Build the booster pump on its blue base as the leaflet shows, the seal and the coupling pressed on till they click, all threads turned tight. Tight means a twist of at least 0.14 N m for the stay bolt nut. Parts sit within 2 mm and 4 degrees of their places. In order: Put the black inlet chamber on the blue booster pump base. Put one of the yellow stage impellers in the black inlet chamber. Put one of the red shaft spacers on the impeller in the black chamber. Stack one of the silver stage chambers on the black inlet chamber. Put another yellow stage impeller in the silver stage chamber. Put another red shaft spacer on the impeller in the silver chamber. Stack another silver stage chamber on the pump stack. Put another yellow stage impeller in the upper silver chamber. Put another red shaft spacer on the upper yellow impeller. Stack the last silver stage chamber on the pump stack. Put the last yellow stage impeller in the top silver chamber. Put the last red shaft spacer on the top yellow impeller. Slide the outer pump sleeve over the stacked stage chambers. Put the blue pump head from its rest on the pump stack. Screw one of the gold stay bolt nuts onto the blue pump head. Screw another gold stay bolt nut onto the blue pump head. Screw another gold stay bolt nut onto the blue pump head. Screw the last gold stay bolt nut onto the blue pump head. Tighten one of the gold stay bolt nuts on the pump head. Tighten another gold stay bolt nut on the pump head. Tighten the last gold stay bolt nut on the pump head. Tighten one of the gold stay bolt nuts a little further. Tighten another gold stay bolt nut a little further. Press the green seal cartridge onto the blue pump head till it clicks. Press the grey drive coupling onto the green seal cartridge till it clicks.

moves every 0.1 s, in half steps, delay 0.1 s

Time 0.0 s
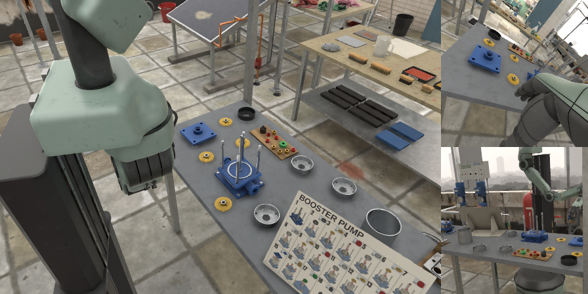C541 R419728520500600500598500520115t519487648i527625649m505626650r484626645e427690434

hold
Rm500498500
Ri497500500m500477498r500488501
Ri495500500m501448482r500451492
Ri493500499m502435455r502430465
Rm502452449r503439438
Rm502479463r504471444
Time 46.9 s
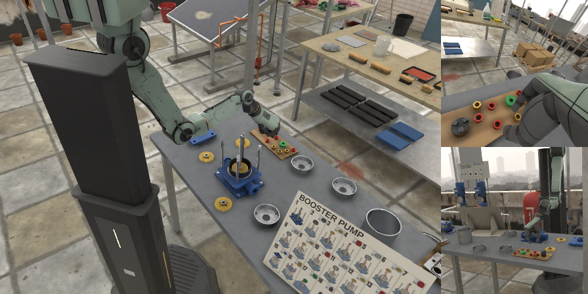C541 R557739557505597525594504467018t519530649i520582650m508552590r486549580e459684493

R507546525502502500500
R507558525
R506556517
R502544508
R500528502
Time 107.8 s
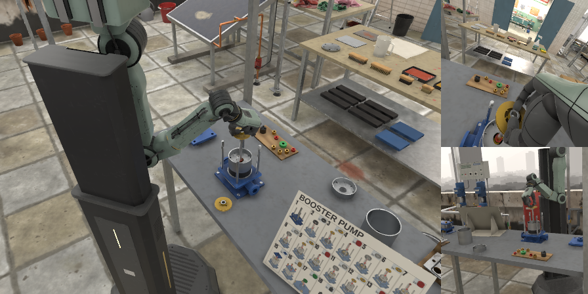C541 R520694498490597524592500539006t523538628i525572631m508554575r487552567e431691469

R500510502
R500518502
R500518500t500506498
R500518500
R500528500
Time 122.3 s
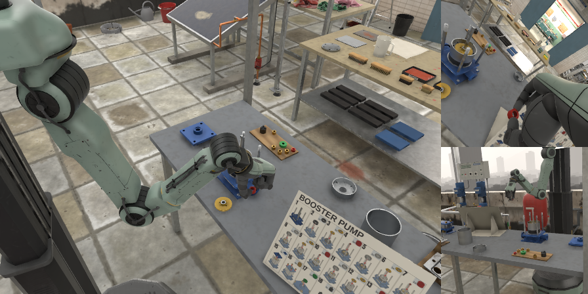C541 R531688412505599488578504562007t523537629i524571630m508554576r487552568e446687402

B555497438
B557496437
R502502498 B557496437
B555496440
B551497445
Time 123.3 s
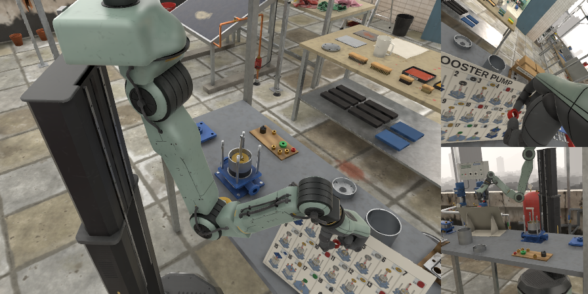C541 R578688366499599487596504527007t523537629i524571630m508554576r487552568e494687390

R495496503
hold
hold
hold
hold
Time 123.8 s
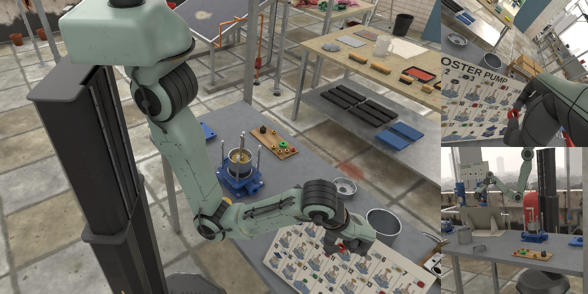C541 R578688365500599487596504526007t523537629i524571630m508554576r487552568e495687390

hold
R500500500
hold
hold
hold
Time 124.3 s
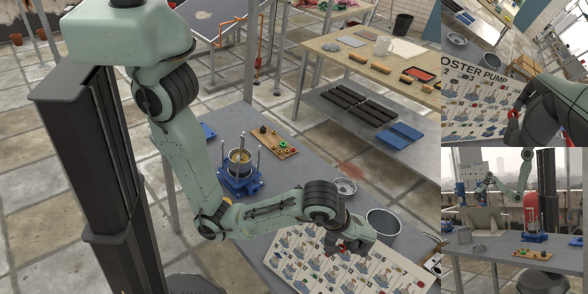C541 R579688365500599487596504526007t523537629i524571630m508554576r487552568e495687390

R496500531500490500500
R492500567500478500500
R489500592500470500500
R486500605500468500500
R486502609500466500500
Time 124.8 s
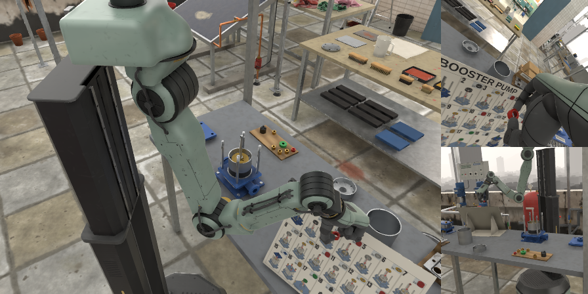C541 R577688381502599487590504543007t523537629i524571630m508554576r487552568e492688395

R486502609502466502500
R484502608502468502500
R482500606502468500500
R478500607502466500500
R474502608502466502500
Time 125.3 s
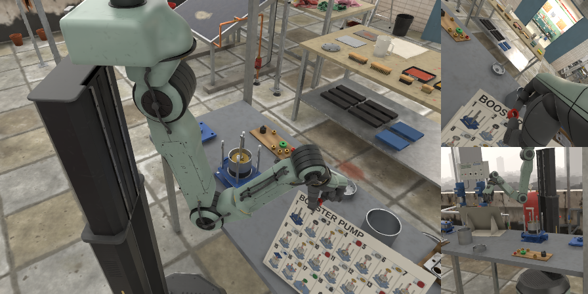C541 R573688411506599487573504569007t523537629i524571630m508554576r487552568e489689402

R471502606502464502500
R469502603502464500500
R462502602504464499500
R458504601504462501500
R453504598502462502500
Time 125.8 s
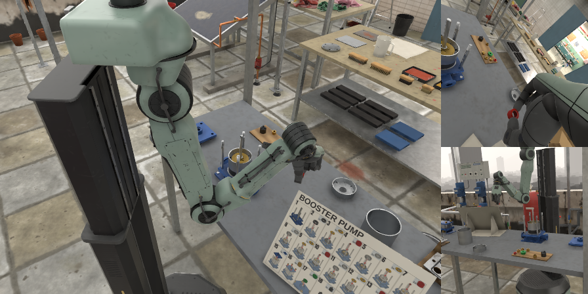C541 R564689440510599491545504589007t523537629i524571630m508554576r487552568e487689407

R450504594502462502500
R446504591502462502500
R443504588502464502500
R438504585502466502500
R434504584502468500500
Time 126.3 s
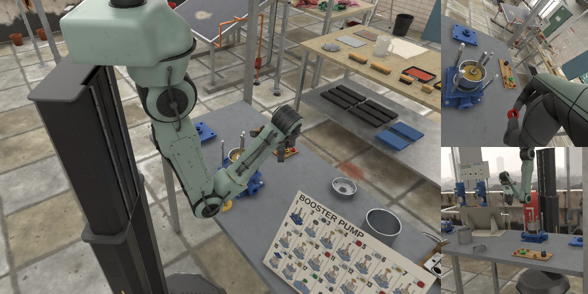C541 R549690466512599494511504599007t523537629i524571630m508554576r487552568e486689413

R432504582502472500500
R430506582502476502500
R430508582502474502500
R431510580502470502500
R440512572502466502500
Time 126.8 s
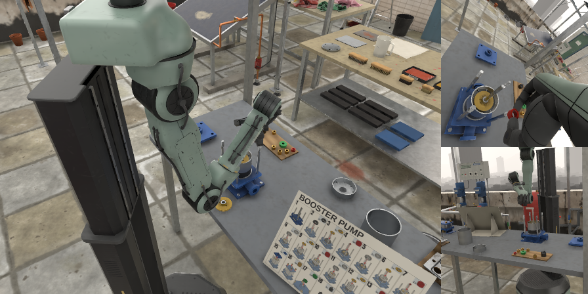C541 R528692491514599498481505598007t523537629i524571630m508554576r487552568e483689418

R451514557502464502500
R471512535502470502500
R489508515502478502500
R497504505500488502500
R500502500500496502500
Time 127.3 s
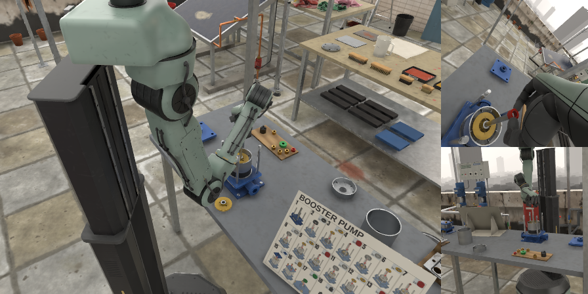C541 R521695500513599502459504591007t523537629i524571630m508554576r487552568e485688423

R500500500
hold
hold
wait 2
R502500502
hold
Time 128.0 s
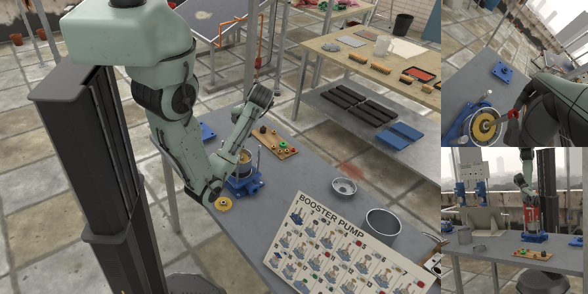C541 R521695500512599502458504591007t523537629i524571630m508554576r487552568e485688423

hold
hold
R500508498500504500500
R500516498500506500500
R500520500500504500500
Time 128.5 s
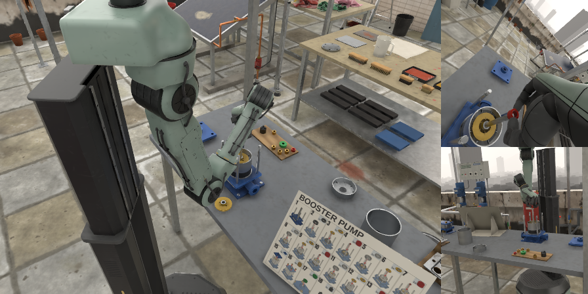C541 R521697500512599501460504592007t523537629i524571630m508554576r487552568e484688421

R500518502
R500522500497500507500
R500528500495502515500
R502538502490502522500
R502548502488500529500
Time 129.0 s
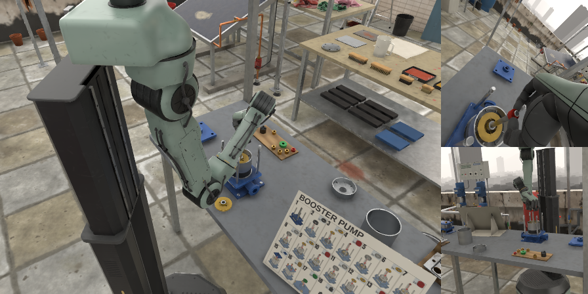C541 R521704500502600497461504592007t523537629i524571630m508554576r487552568e485688421

R502552502487502533500
R502554500486502532500
R502558500490500522500
R500560500496500511500
R500548500
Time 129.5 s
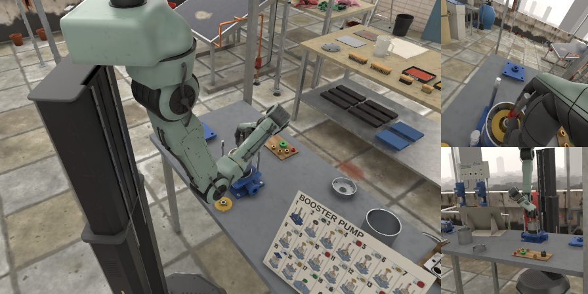C541 R520720500478597487461503592007t523537629i524571630m508554576r487552568e489687424

R500530500500502500500t500505498i501496498
R500514500t500502499i500499499
R500506500t500499500i500501500
R500504500
Rt500498500
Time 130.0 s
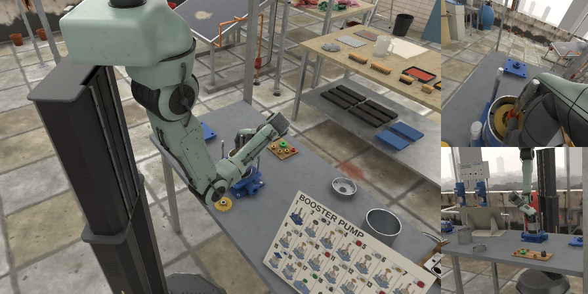C541 R520725500477597487461503592009t523536629i524573631m508554576r487552568e488687423

Ri500501500
Rt500497500i499503500
R500500500t500494501i499508500m500499504r500499503
Rt500496500m500499508r500499506
R500498500t500499500i500504500m500498509r500499506
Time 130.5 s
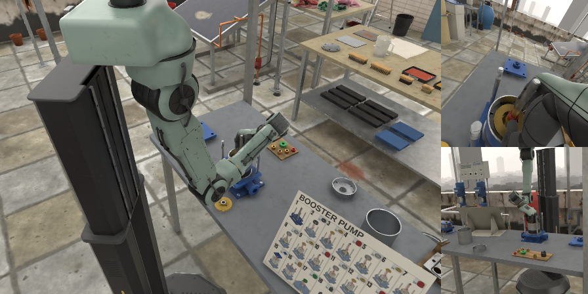C541 R520725500477597487461503592017t523530629i523580631m508552582r487550572e488687423

R500472500t500502500i500501500m500500507r500499507
R500440500t500501500i500502500m500500506r500499506
R500418500t500496500i499505500r500498505
R500408500500502500500t500492500i499508500
R506434499500514500500t498490504i498510504
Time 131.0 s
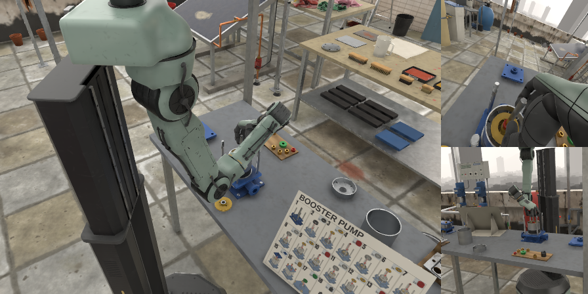C541 R520706500478597488464503593025t523526629i522587631m508552589r487548579e491686426

R513472495498530502500t495489510i497510509
R525494493498536502500t496490514i498509513
R537500490500538500500t499491514i499507514
R550504487500538500500t503489510i500510510
R562510485500538500500t502489505i500511505
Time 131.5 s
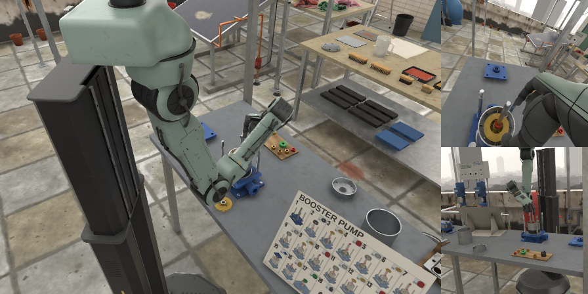C541 R530705497474596496498503600050t520509648i520603649m508552589r487548579e490687422

R576514484500538500500t502489502i500512502
R590516481500536500500t499489500i500511500
R598518479500536498500t499488500i500511500
R602520478500534498500t499489499i500509499
R596518480500534498500
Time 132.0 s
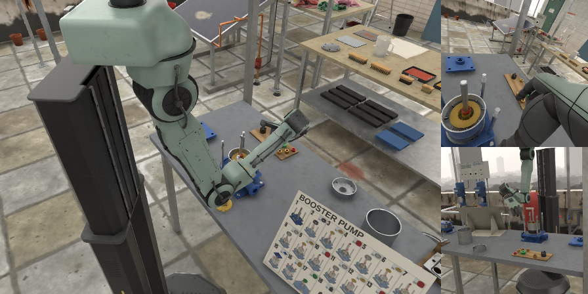C541 R553709493473596505529503596075t520493649i519621650m508552589r487548579e495686420

R584516482500536498500
R576516484500538498500
R572516485499538496500
R570516485499538496500
R570516483500538498500
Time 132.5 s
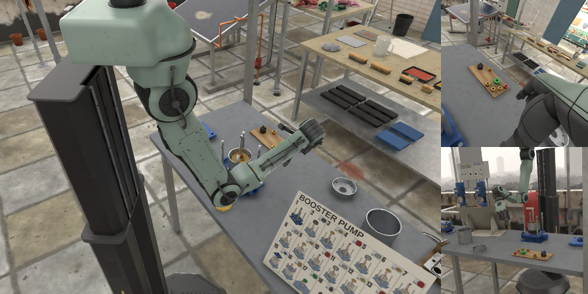C541 R575714488477596513561504579077t520490648i520620650m508552589r487548579e500685419

R570516485500538498500
R572514485500538498500
R578516483500538498500
R586520482500536498500
R590522483500536498500
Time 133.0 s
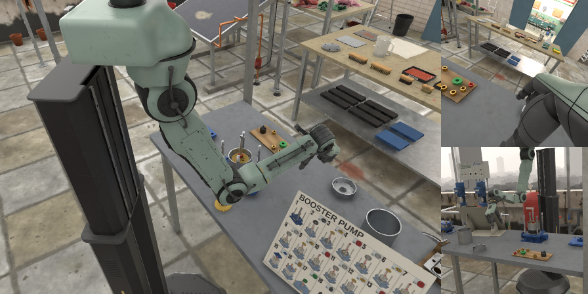C541 R597718484483596521585504552077t520490648i520620650m508552589r487548579e506682420

R588524483499538496500
R583526485499540496500
R573526487500538498500
R563528487500538498500
R555530488499538496500
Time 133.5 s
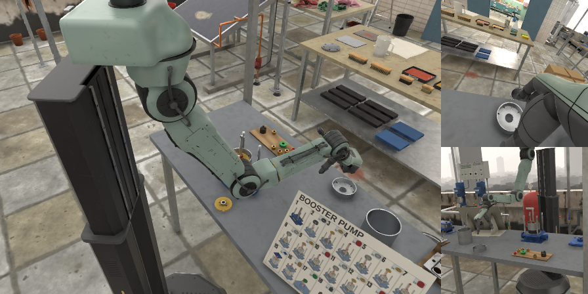C541 R621727479493596526599504514077t520490648i520620650m508552589r487548579e516677423

R545530492499538496500
R536532494500538498500
R526532497498538498500
R518532498498538498500
R511528502500532498500
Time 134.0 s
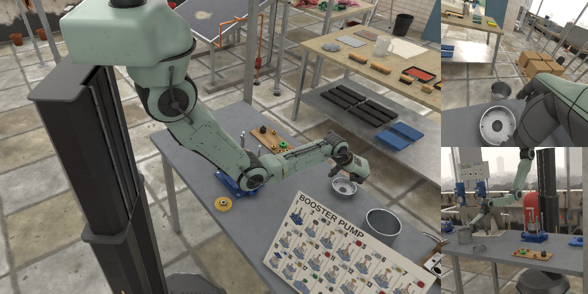C541 R630735477502596526598503482077t520490648i520620650m508552589r487548579e520674428

R504522501500524498500
R500512500498514500500
R498504500
hold
hold
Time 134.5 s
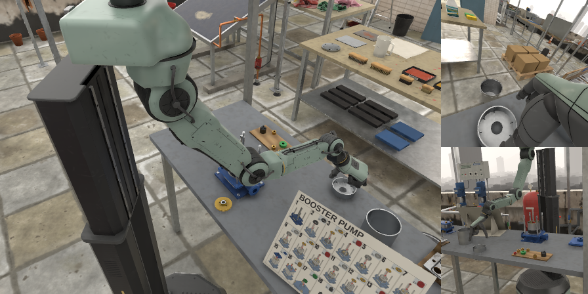C541 R630738477505597525595503470077t520490648i520620650m508552589r487548579e520673430

R502518512
R507538521500500498500
R507548521
R503550516
R502542508
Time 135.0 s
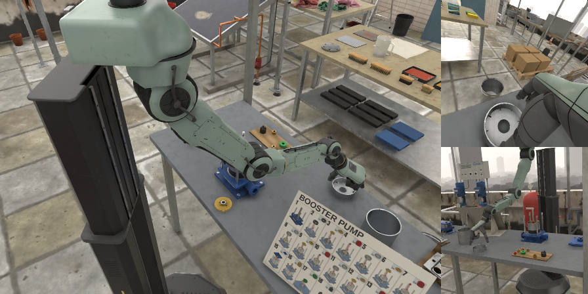C541 R631749482506597525595502470077t520490648i520620650m508552589r487548579e525669434

R500530502
R500520500
R500516500
R500508500
hold
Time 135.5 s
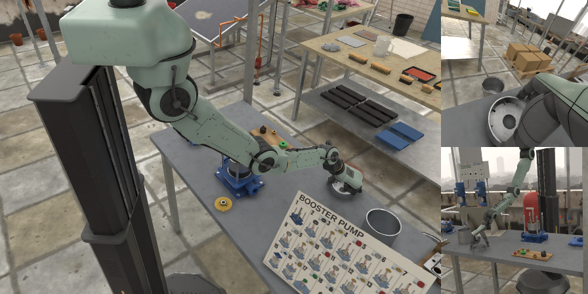C541 R632753482506597525595502470078t520490648i520620650m508552589r487548579e528666435

R500500498t500505501i500499500
Rt500508501i500496500
Rt500511501i500493500
Rt500503501i500500499
Rt499504501i500499500m500500499r500500499
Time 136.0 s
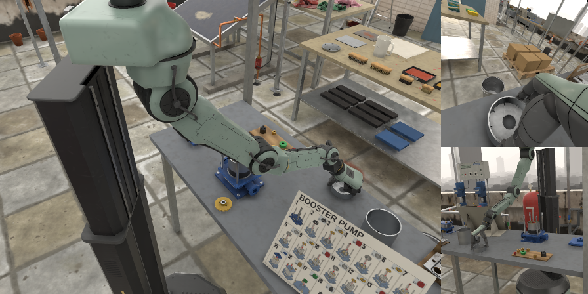C541 R631753482506597525595502470067t520497649i520614651m508552589r487548579e527666435

Rt499505501i500498501m500500497r500501497
Rt500510501i500493502m500500496r500500496
Rt500510500i500492501m500500496
Rt500510500i500491501m500500496r500500497
Rt500510501i500491501m500500496r500501497
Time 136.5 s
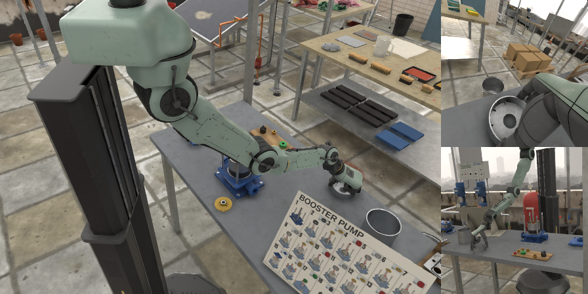C541 R631753482506597525595502470064t519500649i520613651m508552584r487548575e527666435

Rt500513501i500489501r500501497
Rt501514501i501488501m500501497r500501497
Rt501515501i501487501m500501497r500501497
R500494500t501516501i501486502
R500470500500498500500t501517501i501484502m500500498r500501498
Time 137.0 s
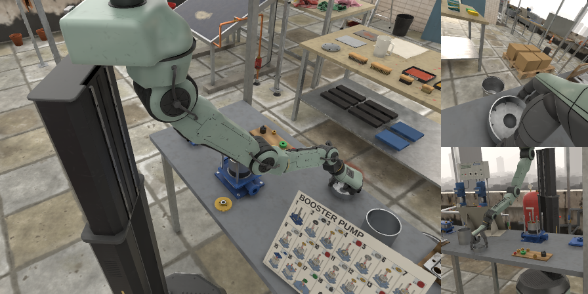C541 R631753482505597525595502470064t520501649i520613651m508553579r487550570e527666435

R494446501500494500500t501519501i501483502m500500498
R476442503502490500500i501482501r500501498
R458450505500488500500
R448454507500486500500m500501499
R441452510500486500500
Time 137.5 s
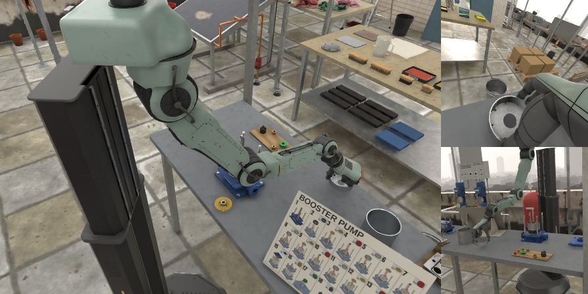C541 R624740483504597526598502479063t520501649i520613651m508554577r487551568e515676430

R431452511500488500500
R423446512500490502500
R417444512500490502500
R413442512500490500500
R411442513500490502500
